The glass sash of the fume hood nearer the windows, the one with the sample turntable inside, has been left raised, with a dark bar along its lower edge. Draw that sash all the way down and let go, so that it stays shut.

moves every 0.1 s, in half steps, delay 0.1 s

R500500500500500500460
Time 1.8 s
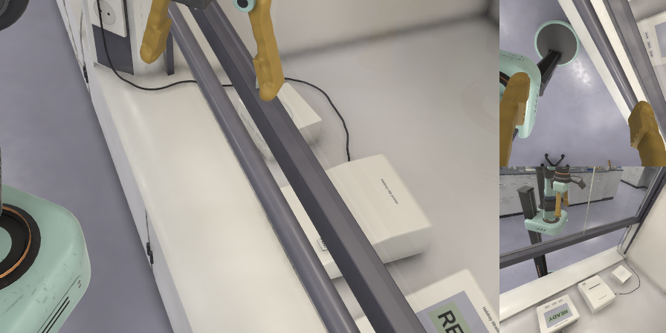C547 R495595368500600500592500460100e454564357

R493506507494504501460
R483516519484508499460
R470528534470510495500
R460536544460510487500
R460540548456504475460
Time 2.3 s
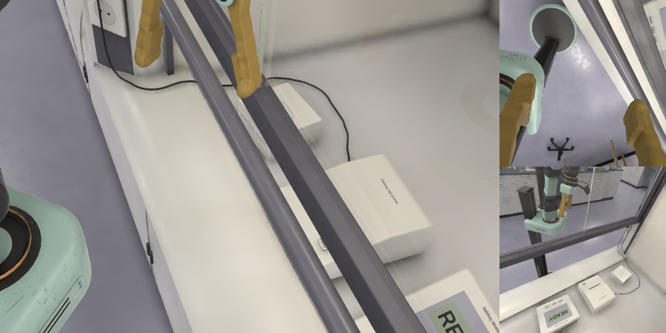C547 R489600374504598479588487455065e448562360

R464540549457496465500
R468538547463486455500
R474538546468476448500
R480538545475466443500
R484538546481460442500
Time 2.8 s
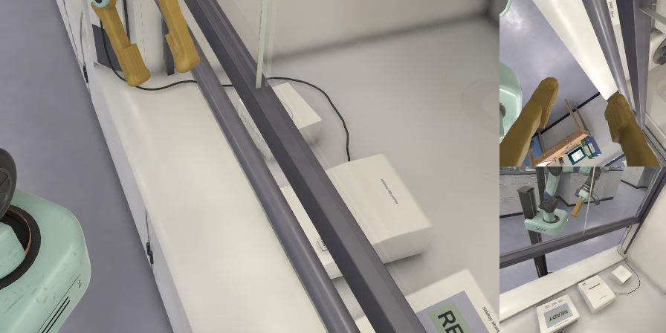C547 R481612388555569453572432485050e440562365

R491538545487456443500
R499538544491452444500
R516540541496452451500
R533544534498458461500
R541540521502472478500
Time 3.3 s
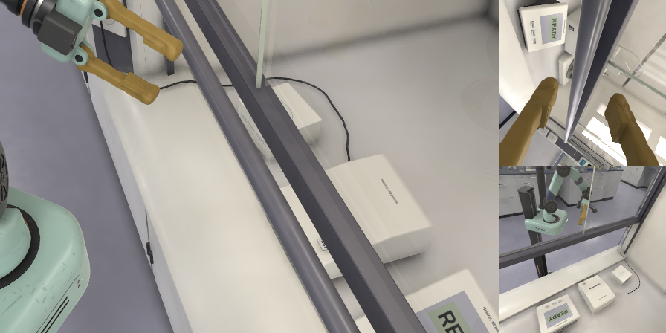C547 R484623399593531481534407513050e434566375

R543530507502490490500
R533516497502500498500
R515506496
hold
hold
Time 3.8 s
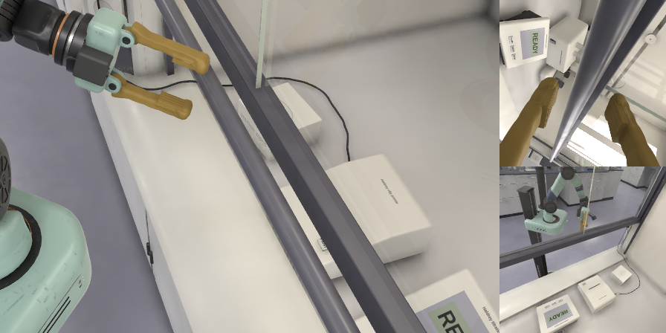C547 R490626399594530483532406513050e436567379

hold
R506500499
R523508496
R536514492500500500460
R532512493500500500460
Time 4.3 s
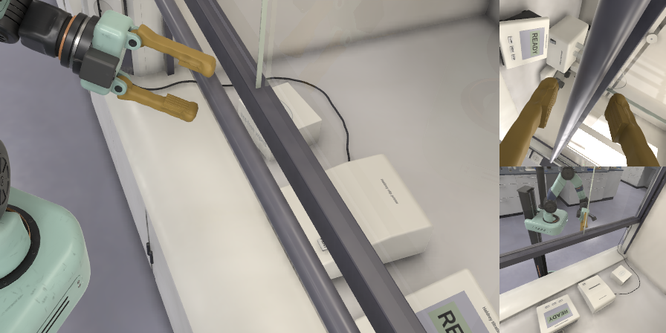C547 R494627398594530483532406513050e438568379

R519506497500500500460
hold
hold
R500500500500500500460
R500502498500500500476
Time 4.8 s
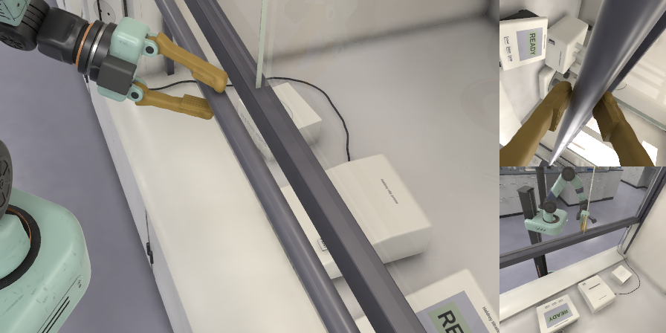C547 R496628397594529483532406513024e439568380

hold
hold
R500512498
R500522498
R500540498
R500552500
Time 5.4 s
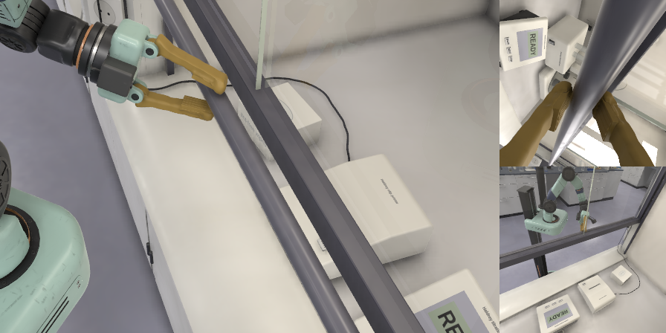C547 R496630397594529483531406513024e439570383

R500566500500500502500
R500576500
R500590500
R500602500
R500612500
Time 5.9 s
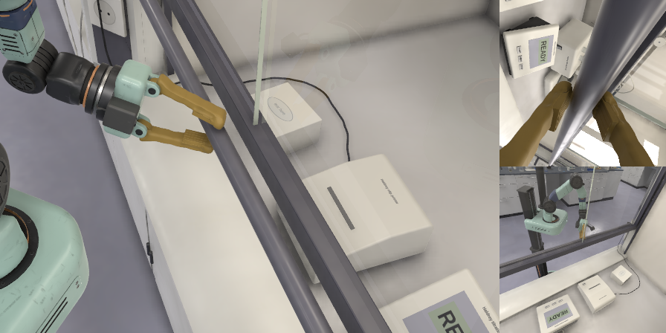C547 R496647397595527483529405511024e440584397

R500620500
R500622500
R500622500
R500622500
R500620500
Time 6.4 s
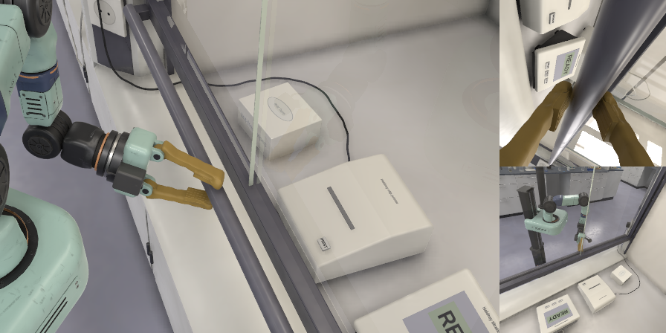C547 R496676397595526483528405512024e441612407

R500610500
R500596500
R500576500
R500558500
R500544500
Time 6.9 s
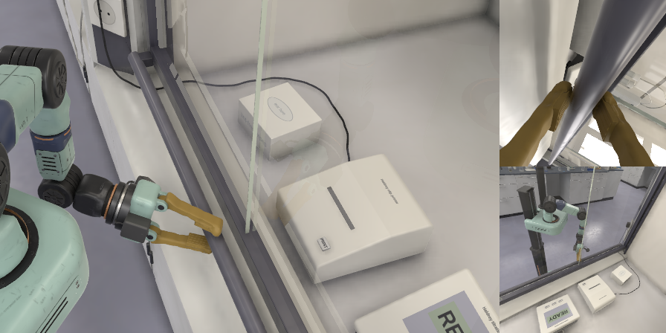C547 R496699397595527483529405512024e441633405

R500534500
R500522500
hold
R500512500
hold
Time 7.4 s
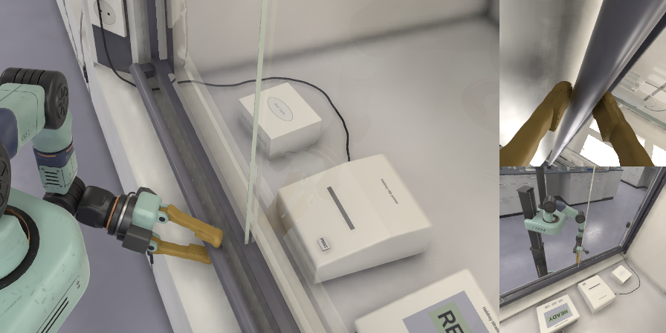C547 R496703397595527483529405512024e440636404

R500512500499500506514
hold
hold
hold
hold
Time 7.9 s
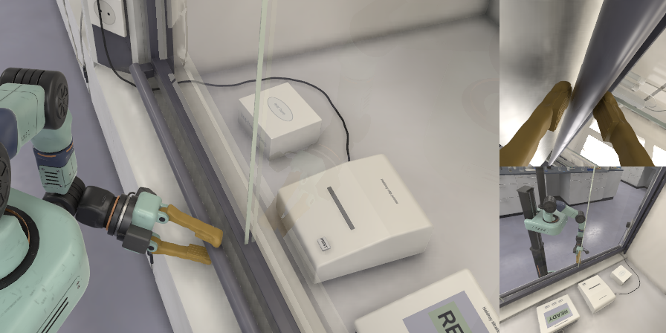C547 R496704397594528483530406512038e440636404

hold
R496498499500500502504
R482488497
R466476496500500500518
R448466498
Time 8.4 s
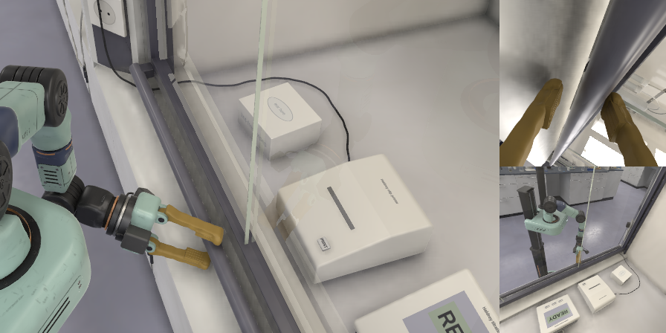C547 R494702397594530483532406513046e437633405

R434460495500500500540
R432456495500500500540
R438454494
R452460496
R468470497
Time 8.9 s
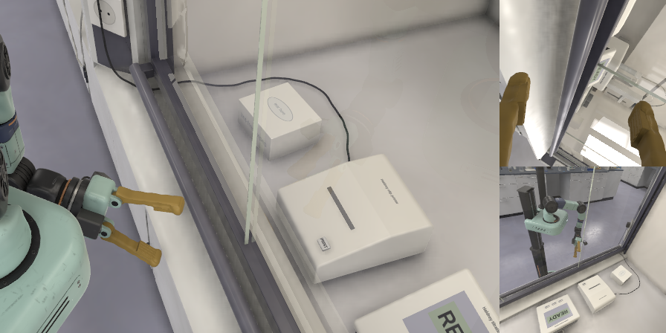C547 R477691396594530484532406513100e421622405

R486484498
R496496499
hold
hold
hold
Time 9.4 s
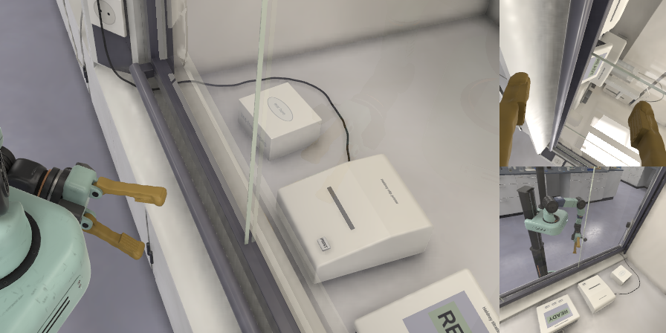C547 R474688396594530484532406512100e419620405

hold
hold
hold
hold
hold
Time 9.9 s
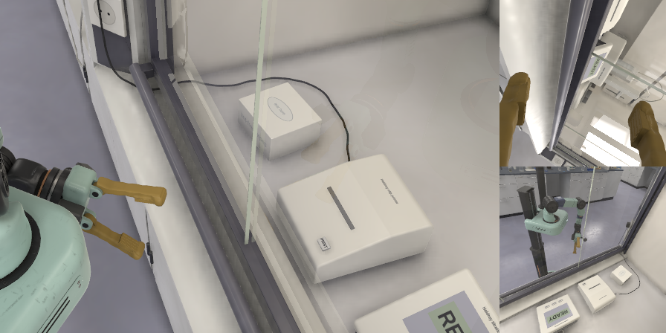C547 R474688396594530483532406513100e419620405

hold
hold
hold
hold
hold
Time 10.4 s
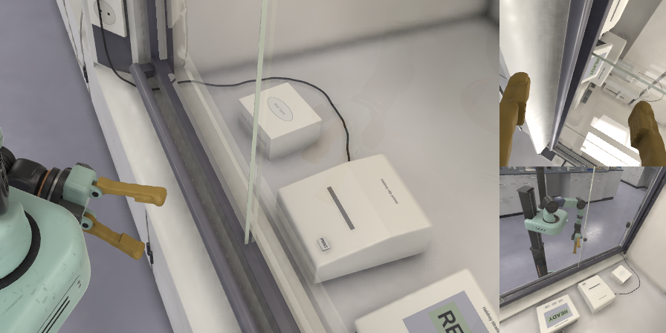C547 R474688396594530483532406512100e419620405

hold
hold
hold
hold
hold
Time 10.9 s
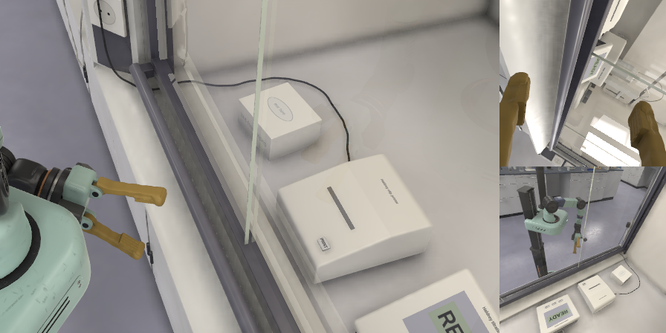C547 R474688396594530483532406512100e419620405

done
